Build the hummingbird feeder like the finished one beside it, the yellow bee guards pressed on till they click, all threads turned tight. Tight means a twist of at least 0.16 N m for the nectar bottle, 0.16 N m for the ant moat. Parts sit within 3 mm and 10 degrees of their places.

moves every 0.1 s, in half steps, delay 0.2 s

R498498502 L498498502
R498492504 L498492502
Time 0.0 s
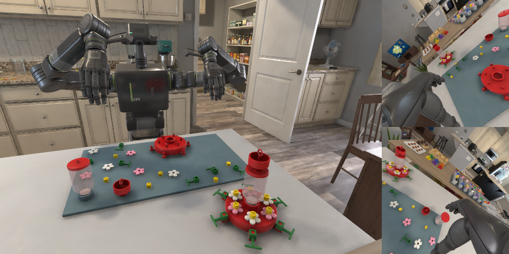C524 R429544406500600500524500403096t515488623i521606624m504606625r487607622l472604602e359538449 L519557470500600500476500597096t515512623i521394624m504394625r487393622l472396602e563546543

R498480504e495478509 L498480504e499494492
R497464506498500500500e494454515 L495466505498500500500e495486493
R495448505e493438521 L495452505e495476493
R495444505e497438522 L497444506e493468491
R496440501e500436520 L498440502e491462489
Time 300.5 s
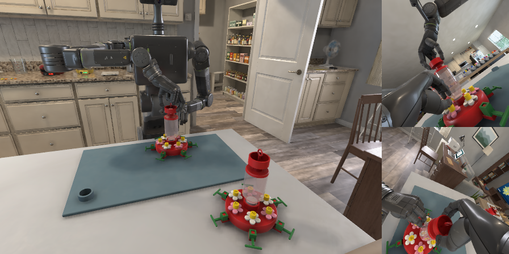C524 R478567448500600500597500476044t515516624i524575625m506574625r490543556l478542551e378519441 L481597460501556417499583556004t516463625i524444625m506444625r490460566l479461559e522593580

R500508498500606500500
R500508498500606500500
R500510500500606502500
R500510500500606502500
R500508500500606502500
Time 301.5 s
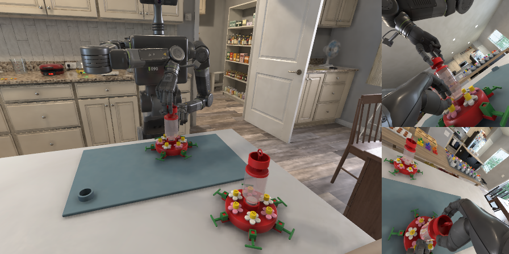C524 R478567448501600500461500408044t514516624i524575625m506575625r490543556l478542551e419513439 L481597460501556417499583556004t515462624i524444625m506444625r490460566l479461559e522593580

hold
hold
R500508500502502500500
hold
hold
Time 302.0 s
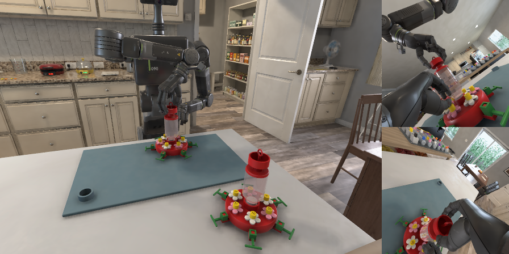C524 R478567448500600499425500434044t514516624i524575625m506575625r490543556l478542551e425507441 L482597460501556417499583556004t515462624i524444625m506444625r490460566l479461559e522593580

R500504500t502519497i499491499m500490498e504482502 L500502498
R500502498t501504500i500498500m500498500e503474504 L500504498
R500500498500498500500t500499500i500501500m500501500e501474504 L500508498
R500498498500494500500t500499500i500501500m500501500e500476504 L500510498
R500496500500486500500t500499500i500502500m500502500e499468506 L500512498t500502501
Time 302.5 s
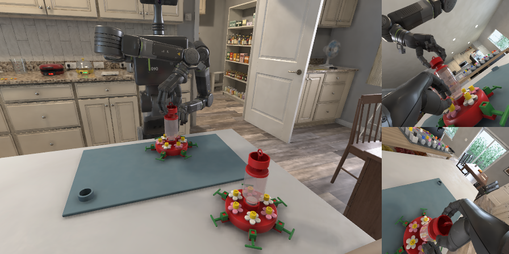C524 R478567448500600500424500435046t514515624i524576625m506576625r490543556l478542551e425503441 L482597460501555417499583555003t515462624i524444625m506444625r490460566l479461559e522593580

R500492500500474500500t500498500i500502500m500502500e499448512 L502512498
R502494498500444500500t500494500i500506500m500506500r500499502l500499501e484430514 L500512496t500506502
R500496498502412500500t500496500i500507500m500507500r501496504l501498505 L500512496t499508502
R498498498502390502500t501498500i500504500r500499505l500499504 Lt499511503
R496500498500386500500m500501500r500499503l501498504 Lt499513504
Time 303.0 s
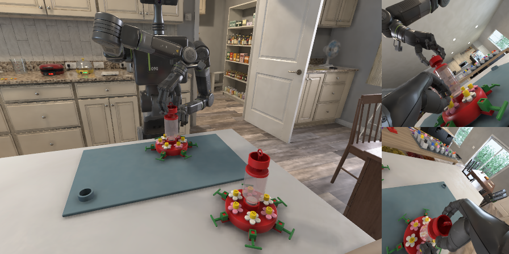C524 R478566448500600499445500417056t514511624i524581626m506581625r490542557l478541551e422492443 L482599460500555417498583555000t516456622i524444625m506444625r490460566l479461559e523593580

R499500496500386500500r500501504l501499504 L499508494t498515504
R499500496500386500500l501499504 Lt498516504
R499500496500386500500r500501503e381510497 Lt498517504
R498500498500386498500r500500502 Lt499519504
R500498496500392498500l500500501e398508512 Lt499520505
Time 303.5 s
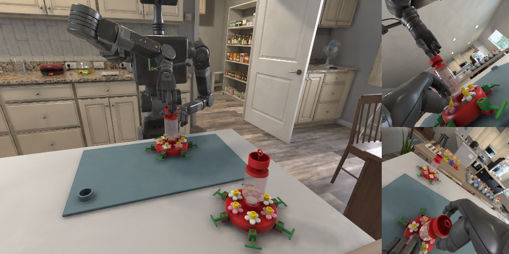C524 R478566448499600500536500407059t515510624i524584626m506584625r490541563l479539558e398492441 L482599460500555417498583555000t515455622i524444625m506444625r490460566l479461559e523593580

R500500496502400500500r500499501 Lt499521505
R501500494502410500500r500499501 Lt499522505
R502500496502422500500 Lt499523504
R503498494500430498500 Lt499524504
R503500494500432498500 Lt499525504
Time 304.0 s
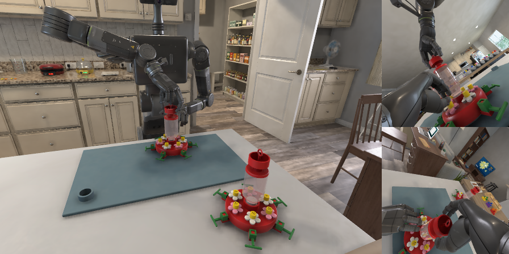C524 R477566448499600500594501465059t515510624i524584626m506584625r490540566l479539560e381492444 L482599460500555416498584555000t515457623i524444625m506444625r490460566l479461559e523593580

R503500494500430498500e487558488 Lt499526504
R502500496500428500500e492592481 Lt499527504
R500500498500424500500e502610480 Lt499528504
R500500498500412500500e527596481 Lt499529504
R500502498500398500500 Lt499529504
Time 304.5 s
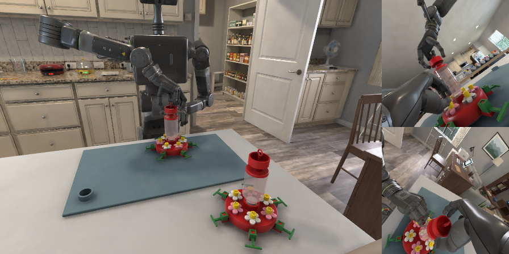C524 R478566448500600499598500522059t515510624i524584626m506584625r490540566l479539560e379507441 L482598460501555416498584555000t515458623i524444625m506444625r490460566l479461559e523593580

R502500498500388500500 Lt499530504
R502500498500384500500e593524485
R502500498500382500500 Lt499531504
R502500496500382502500e609496495 Lt499532503
R502502496500386502500e609486501
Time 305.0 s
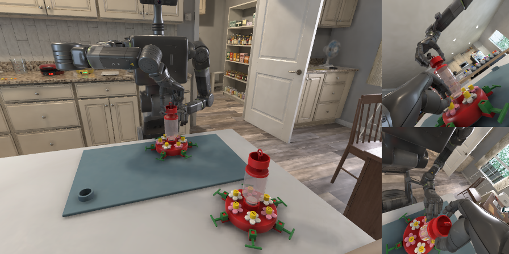C524 R477566448501600500546500589059t515510624i524584626m506584625r490540566l479539560e397518437 L482598460501555416498584555001t515460623i524444625m506444625r490460566l479461559e523593580

R500500496498386502500 Lt499532503
R500500498498384502500e593470514
R500500498498384502500e590440519
R500500496498384502500e576428523 Lt498532504
R499498494498388500500e559428525
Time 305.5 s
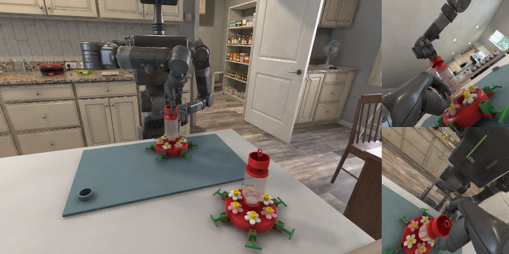C524 R478566448501600501453500588059t515510624i524584626m506584625r490540566l479539560e420512439 L482598459501554416498584554002t516460623i524444625m506444625r490460566l479461559e523593580

R499500496500406500500e540454519
R499500496500432500500
R500500498500462502500
R500500496500484500500 Lt498533503
hold
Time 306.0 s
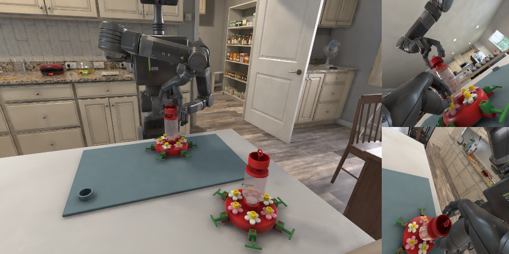C524 R478566448500600500405500531059t515510624i524584626m506584625r490540566l479539560e430502443 L482598460500554416498584554002t516461623i524444625m506444625r490460566l479461559e523593580

Lt497533503
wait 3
R499500496
R497500496
hold
hold
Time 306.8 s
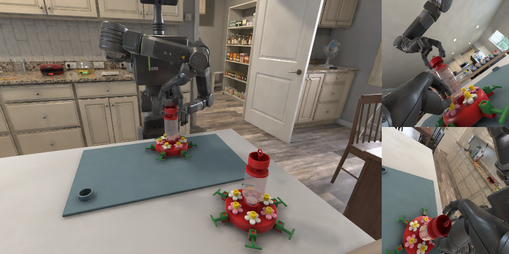C524 R478566448500600500404500528059t515510624i524584626m506584625r490540566l479539560e429502443 L482598460500554416498584554002t516461623i524444625m506444625r490460566l479461559e523593580

Lt497533503
hold
R500502496500502500500t500505500i500495500m501495500
R502502496500504500500
R502502496500506500500t500505500i500495500m500495500
R502502496500506500500t500504500i500495500m500495500 Lt496534503
R500500496500512500500t500504500i500495500m500495500
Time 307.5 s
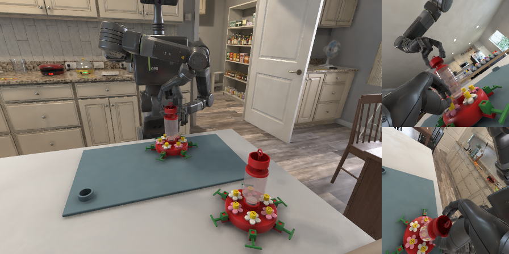C524 R478566448500600500404500529051t515514624i524580626m507579625r490540566l479539560e430503443 L482598460500554416498584554002t516461623i524444625m506444625r490460566l479461559e523593580

R500502498500522500500t500499500i500499500m500499500
R500504498500540500500t501510498i499495499m500495498r500500499l500500499
R500504496500558500500t502521496i498491498m499490497r500500497l501500497
R500504496500576500500t503528494i498487498m499487497
R500504496500590498500m499487497r500500497l501501497
